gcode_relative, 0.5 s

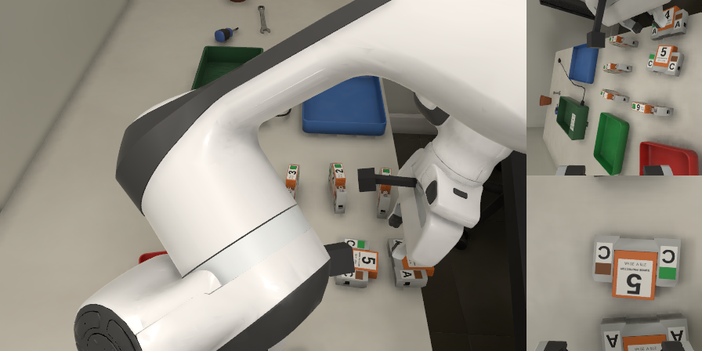R 382 126 101, 38 14 -92, 16 -98 -8, 56. L 525 334 259, -19 -86 -47, -27 51 -82, 34. Camera 426 741 717, 20 -73 -65, -96 -27 0

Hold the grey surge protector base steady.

T1 G91 G1 X-0.5 Y-12.8 Z-30.0 A-3.8 B-1.2 C-1.3 S56.3
T2 G91 G1 X-0.1 Y0.1 Z0.0
